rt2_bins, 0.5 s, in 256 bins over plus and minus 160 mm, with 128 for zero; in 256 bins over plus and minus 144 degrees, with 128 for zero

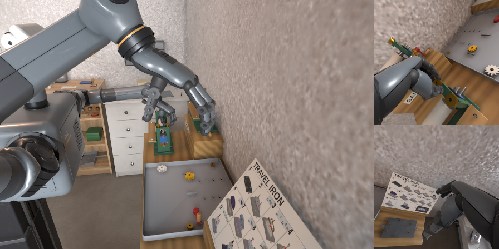R 411 -332 590, 0 0 -100, 91 -42 0, 96, tips 17 -13 122, 29 106 123, 6 107 125, -18 107 121. L 499 455 195, -1 0 -100, -92 40 1, 15, tips 18 -31 123, 25 -63 124, 6 -63 124, -13 -40 59. Base. Camera 339 -730 775, 20 88 -44, 97 -22 1

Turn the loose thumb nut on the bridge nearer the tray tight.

0 128 128 128 128 128 128 0 128 128 128 128 128 128 128 128 128 128 128 128 128 129 129 128 128 78 255 127 140 134 128 122 130 128 122 131 128 128 127 128 128 128
